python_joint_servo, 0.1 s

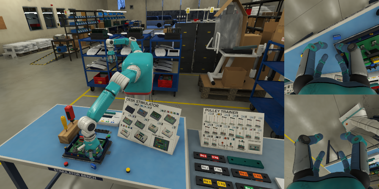R joints 94 93 -75 118 -67 94 129, 361 -363 323, -1 0 -100, -13 99 0, 61, tips 0 -37 123, 37 0 123, 0 37 123, -37 0 123. L joints 12 108 -70 59 -36 57 -45, 166 811 110, 1 0 -100, 98 22 1, 33, tips 0 23 123, 23 0 123, 0 -23 123, -23 0 123. Torso joints 557. Base. Camera -180 1400 800, 10 -89 -45, -99 -10 -2
right.servo_j([1.644, 1.615, -1.315, 2.067, -1.173, 1.638, 2.255])
right.gripper.move(0.061)
right.move_thumb(0.000, -0.037, 0.123)
right.move_index(0.037, 0.000, 0.123)
right.move_middle(0.000, 0.037, 0.123)
right.move_ring(-0.037, 0.000, 0.123)
left.servo_j([0.209, 1.881, -1.221, 1.037, -0.628, 0.992, -0.788])
left.gripper.move(0.033)
left.move_thumb(0.000, 0.023, 0.123)
left.move_index(0.023, 0.000, 0.123)
left.move_middle(0.000, -0.023, 0.123)
left.move_ring(-0.023, 0.000, 0.123)
torso.move(0.557)
base.move(0.000, 0.000, 0.000)

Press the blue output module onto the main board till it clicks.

right.servo_j([1.643, 1.610, -1.316, 2.063, -1.175, 1.638, 2.255])
right.move_index(0.038, 0.000, 0.124)
right.move_ring(-0.038, 0.000, 0.123)
base.move(-0.001, 0.002, -0.038)
